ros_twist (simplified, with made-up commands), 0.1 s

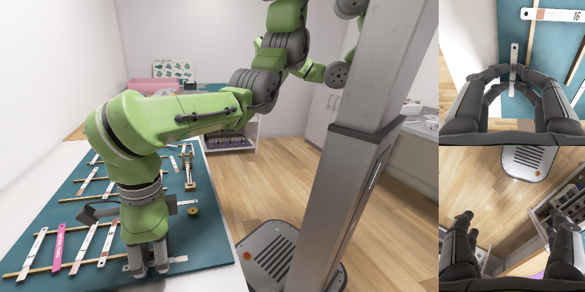R 332 -70 136, 0 0 -100, -28 96 0, 126, tips 18 -74 147, 18 74 147, -18 74 147, -18 -74 147. L 5 594 28, 0 0 -100, 89 -46 0, 6, tips 18 11 147, 18 -11 146, -18 -12 147, -18 12 146. Base. Camera -243 660 370, 68 -59 -44, -65 -76 2

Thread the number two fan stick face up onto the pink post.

right_twist: {linear: {x: 0.000, y: -0.004, z: 0.000}, angular: {x: 0.00, y: 0.00, z: 0.00}}
right_gripper: {position: 0.126}
right_thumb: {thumb_x: 0.000, thumb_y: 0.000, thumb_z: 0.000}
right_index: {index_x: 0.000, index_y: 0.000, index_z: 0.000}
right_middle: {middle_x: 0.000, middle_y: 0.000, middle_z: 0.000}
right_ring: {ring_x: 0.000, ring_y: 0.000, ring_z: 0.000}
left_twist: {linear: {x: 0.000, y: 0.000, z: 0.000}, angular: {x: 0.00, y: 0.00, z: 0.00}}
left_gripper: {position: 0.006}
left_thumb: {thumb_x: 0.000, thumb_y: 0.000, thumb_z: 0.000}
left_index: {index_x: 0.000, index_y: 0.000, index_z: 0.000}
left_middle: {middle_x: 0.000, middle_y: 0.000, middle_z: 0.000}
left_ring: {ring_x: 0.000, ring_y: 0.000, ring_z: 0.000}
cmd_vel: {linear: {x: 0.000, y: 0.000}, angular: {z: 0.00}}
